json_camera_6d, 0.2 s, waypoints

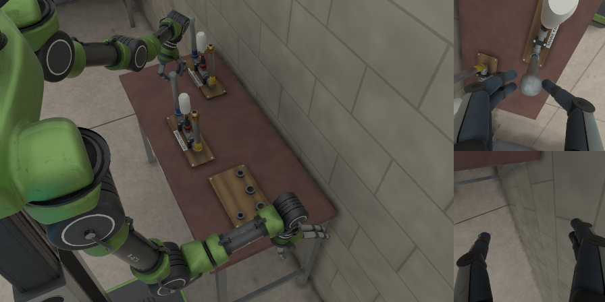R 231 283 1212, 55 41 73, 79 -54 -29, 126, tips 0 -75 146, 12 74 147, -12 74 147. L -224 -318 1683, 9 58 81, -78 54 -31, 40, tips 0 29 145, 12 -28 147, -12 -28 147. Base. Camera 2129, -1 -63 -78
{"right": {"position": [0.231, 0.283, 1.212], "rotation": [-0.275, -0.731, 0.624, 0.786, -0.544, -0.292], "gripper": 0.126, "thumb": [0.000, -0.075, 0.146], "index": [0.012, 0.074, 0.147], "middle": [-0.012, 0.074, 0.147]}, "left": {"position": [-0.224, -0.318, 1.683], "rotation": [0.618, 0.605, -0.502, -0.781, 0.543, -0.308], "gripper": 0.040, "thumb": [0.000, 0.029, 0.145], "index": [0.012, -0.028, 0.147], "middle": [-0.012, -0.028, 0.147]}, "base": [0.000, 0.000, 0.000]}

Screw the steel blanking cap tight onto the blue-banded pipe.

{"right": {"position": [0.231, 0.283, 1.212], "rotation": [-0.275, -0.732, 0.623, 0.786, -0.544, -0.292], "gripper": 0.126, "thumb": [0.000, -0.075, 0.146], "index": [0.012, 0.074, 0.147], "middle": [-0.012, 0.074, 0.147]}, "left": {"position": [-0.225, -0.319, 1.682], "rotation": [0.971, 0.175, -0.163, -0.236, 0.806, -0.543], "gripper": 0.040, "thumb": [0.000, 0.029, 0.145], "index": [0.012, -0.028, 0.147], "middle": [-0.012, -0.027, 0.147]}, "base": [0.000, 0.000, 0.000]}
